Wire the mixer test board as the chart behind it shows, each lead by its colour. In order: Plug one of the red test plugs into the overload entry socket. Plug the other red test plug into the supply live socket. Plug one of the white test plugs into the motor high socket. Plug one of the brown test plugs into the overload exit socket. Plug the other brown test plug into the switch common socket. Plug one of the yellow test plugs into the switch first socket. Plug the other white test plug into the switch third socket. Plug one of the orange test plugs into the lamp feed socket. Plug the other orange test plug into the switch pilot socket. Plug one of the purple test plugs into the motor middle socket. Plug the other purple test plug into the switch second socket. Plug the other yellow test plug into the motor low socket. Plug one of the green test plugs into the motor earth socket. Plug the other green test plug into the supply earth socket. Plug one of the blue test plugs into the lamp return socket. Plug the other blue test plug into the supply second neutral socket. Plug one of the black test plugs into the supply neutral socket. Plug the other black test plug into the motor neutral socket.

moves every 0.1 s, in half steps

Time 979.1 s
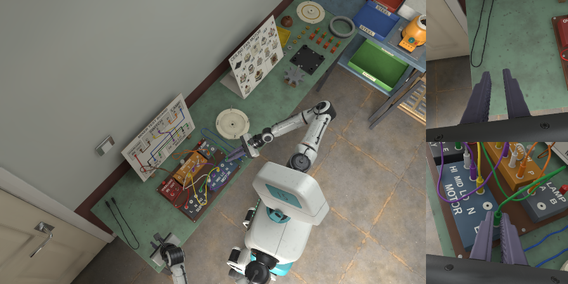C567 R537942411428565474466500594012e644853439 L450906300461586532563500578021e501856208

R501500502498498501500e502502499
R500498500500498503500e502500499
hold
hold
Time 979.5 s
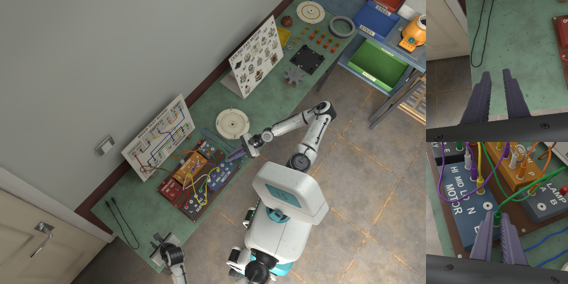C567 R537942411428564473465500594012e645853439 L450906300461586532563500578021e501856208

hold
hold
hold
R500498500500500500512
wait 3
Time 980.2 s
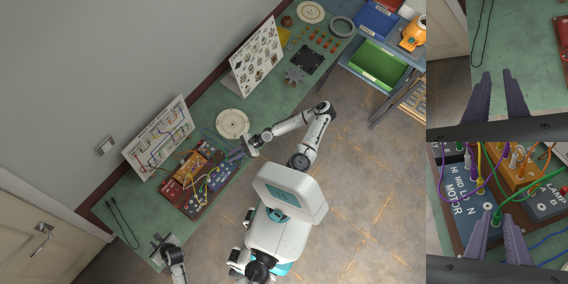C567 R537942411428564473465500594024e645853439 L450906300461586532563500578021e501856208

L500500500
R500500500
R504496502
R511490504
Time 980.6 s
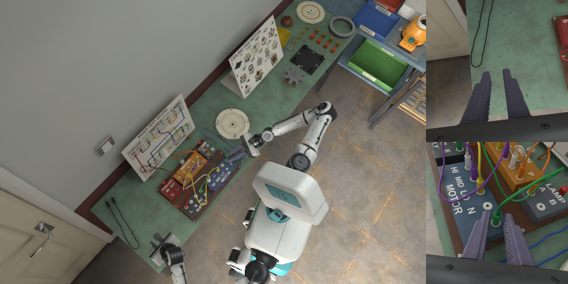C567 R538941412428564473465500594024e646853438 L450906300461586532563500578021e501856208

R524480511496500495500e532494479
R541470519490502488500e549486468
R545472520480506472500
R534482516468510454500
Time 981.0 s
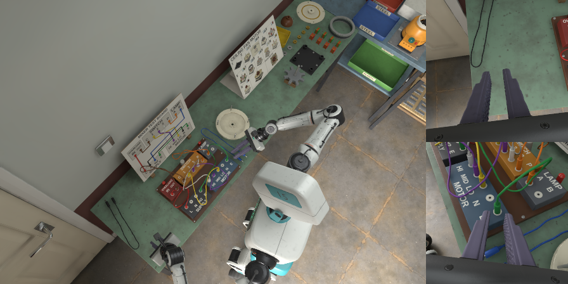C567 R546936415437571467469515594024e654851433 L450906300460586532563500578021e501856208

R523494515465514441500
R518498513466518435500
R517500512470520434500
R517502512476520432500
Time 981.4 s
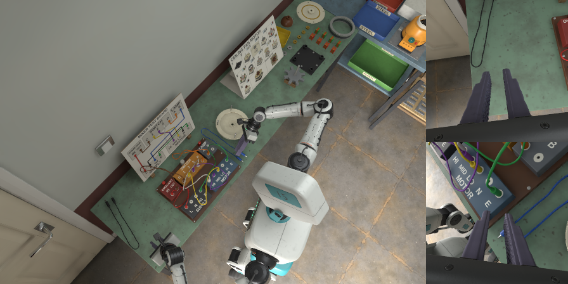C567 R551935418470584454498547588024e642850440 L450906300460586532563500578021e501856208

R516504513480520431500
R516506513485522430500
R516508513492522429500e400508529
R514508514498522430500
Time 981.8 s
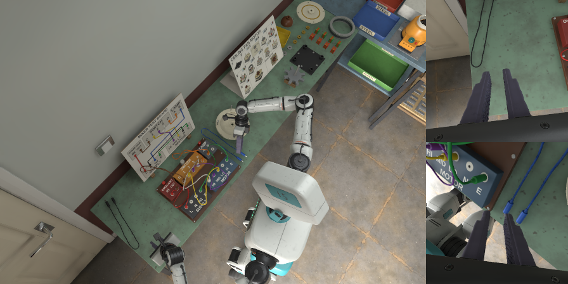C567 R554936421507585448538546580024e622853448 L450906300460586532563500578021e501856208

R514508514503522428500
R516512513506520428500
R516518513512516432500e385512495
R516522513514514437500e389514487
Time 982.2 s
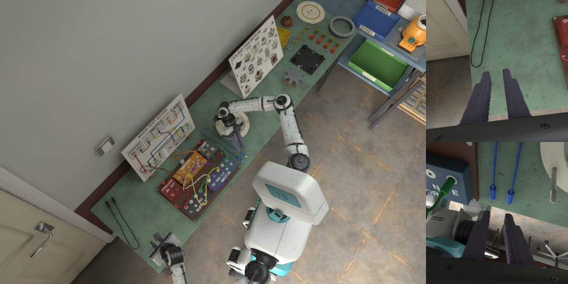C567 R557939424543574449566513574024e597855449 L450906300460586532563500578021e501856208

R510522512513510456500
R508526507506504479500
R507522505
hold
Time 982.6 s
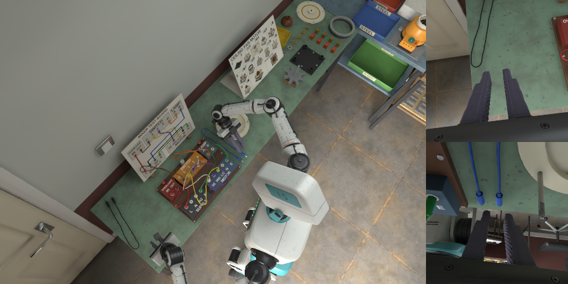C567 R559944426553569450569500572024e586859447 L450906300461586532563500578021e501856208

hold
hold
R502506496501494502500
R505516493501488502500
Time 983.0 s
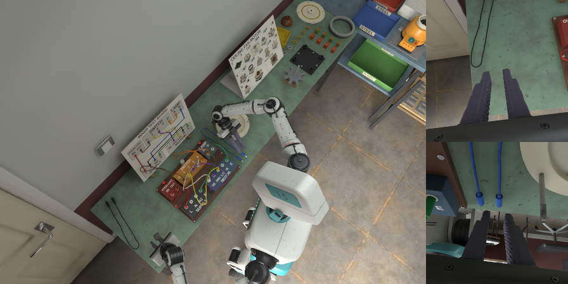C567 R559945425553570452567500575024e587859447 L450906300461586532563500578021e501856208

R507530492500484500500
R508542494500484500500
R506538495
R503528497
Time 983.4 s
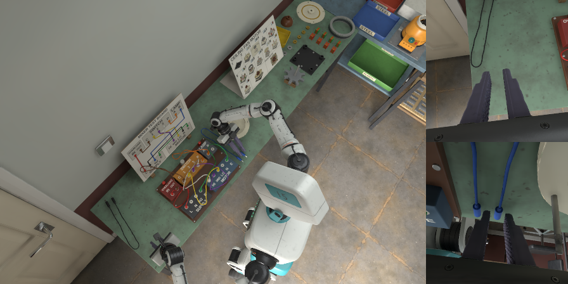C567 R560953424557569457560500580024e583862445 L450906300461586532563500578021e501856208

R500518500
R500510500
R500504500
hold
R500502500501498502477
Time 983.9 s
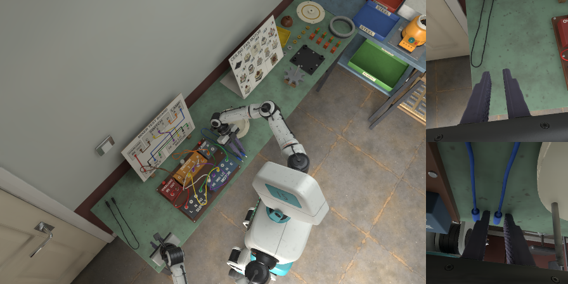C567 R560954424557570457560500580024e582864445 L450906300461586532563500578021e501856208

hold
R500502500500500500500
hold
hold
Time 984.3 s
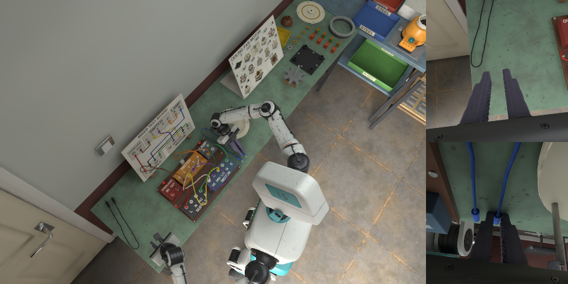C567 R560954424558570457560500580011e582864445 L450906300461586532563500578021e501856208

hold
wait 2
R499494498
R497482500503500503500
R493454501516502510500
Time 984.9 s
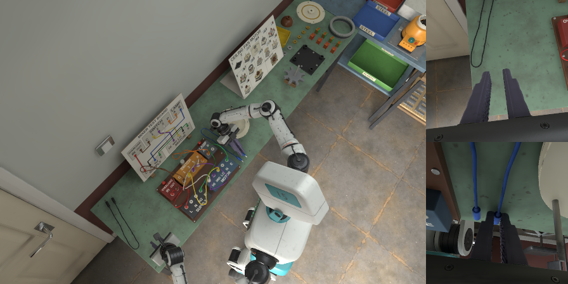C567 R560953424557571458560500580011e583862445 L450906300461586532563500578021e501856208

R490428500529504520500e568432524
R487412500541504531500e586426523
R486406501547504536500
R478404502550506539500
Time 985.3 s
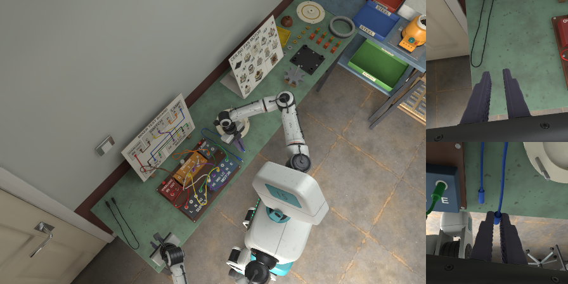C567 R557935425538591481563490577011e601848450 L450906300461586532563500578021e501856208

R470406501551508544500
R453418502552510548500
R436434503550510549500
R417456505549510551500
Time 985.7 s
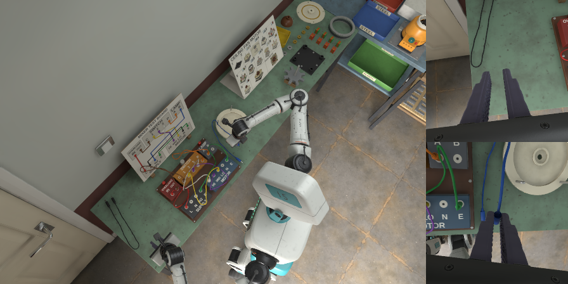C567 R547916426503598519573486567011e611843449 L450906300461586532563500578021e501856208

R401478508548508554500e442486501
R394500509545506556500e419496496
R393518507541506554500e404516493
R419542501528504541500e416532491
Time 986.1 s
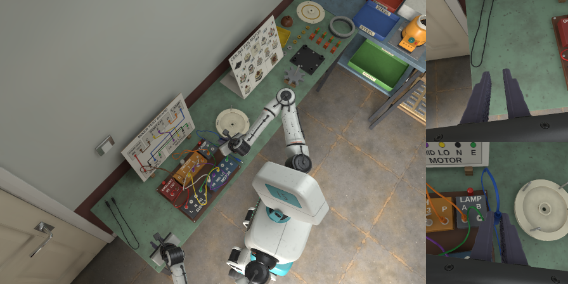C567 R524915427468580551581495559011e593843448 L450906300461586532563500578021e501856208

R454560501514500524500e442536488
R481554502506500511500e473534496
R497536503503500503500e487522497
R501518502
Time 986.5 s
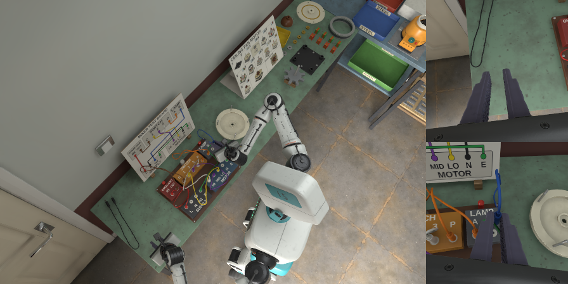C567 R518925427459571557581500558011e585850447 L450906300461586532563500578021e501856208

hold
hold
hold
hold
